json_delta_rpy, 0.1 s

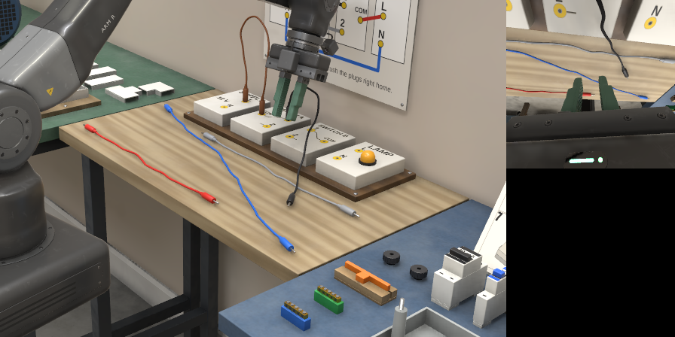R 659 -70 923, -37 -1 -93, 3 -100 0, 23. Base. Camera -528 -939 1473, 71 57 -41, 63 -77 3

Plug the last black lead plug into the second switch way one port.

{"arm": {"position": {"x": -11.4, "y": -12.5, "z": -5.2}, "rotation": {"roll": -0.7, "pitch": 4.5, "yaw": 3.5}}}
